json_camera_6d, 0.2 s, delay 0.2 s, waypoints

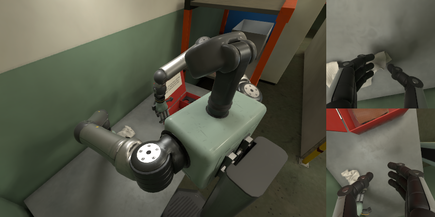R -17 58 1001, 1 73 69, 63 53 -57, 34, tips 0 -27 145, 23 25 147, 0 25 146, -23 25 146. L -365 266 1114, 3 72 69, -83 41 -39, 30, tips 0 25 145, 23 -23 146, 0 -23 146, -23 -23 147. Base. Camera 1016, -1 -73 -69
{"right": {"position": [-0.017, 0.058, 1.001], "rotation": [0.773, -0.441, 0.455, 0.634, 0.526, -0.567], "gripper": 0.034, "thumb": [0.000, -0.027, 0.145], "index": [0.023, 0.025, 0.147], "middle": [0.000, 0.025, 0.146], "ring": [-0.023, 0.025, 0.146]}, "left": {"position": [-0.365, 0.266, 1.114], "rotation": [0.559, 0.565, -0.608, -0.829, 0.405, -0.385], "gripper": 0.030, "thumb": [0.000, 0.025, 0.145], "index": [0.023, -0.023, 0.146], "middle": [0.000, -0.023, 0.146], "ring": [-0.023, -0.023, 0.147]}, "base": [0.000, 0.000, 0.000]}

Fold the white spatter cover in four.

{"right": {"position": [-0.017, 0.058, 1.002], "rotation": [0.773, -0.435, 0.461, 0.634, 0.526, -0.567], "gripper": 0.035, "thumb": [0.000, -0.027, 0.146], "index": [0.023, 0.025, 0.147], "middle": [0.000, 0.025, 0.146], "ring": [-0.023, 0.026, 0.147]}, "left": {"position": [-0.363, 0.289, 1.136], "rotation": [0.552, 0.568, -0.611, -0.834, 0.400, -0.380], "gripper": 0.031, "thumb": [0.000, 0.024, 0.145], "index": [0.023, -0.023, 0.147], "middle": [0.000, -0.024, 0.146], "ring": [-0.023, -0.023, 0.147]}, "base": [0.000, 0.000, 0.000]}
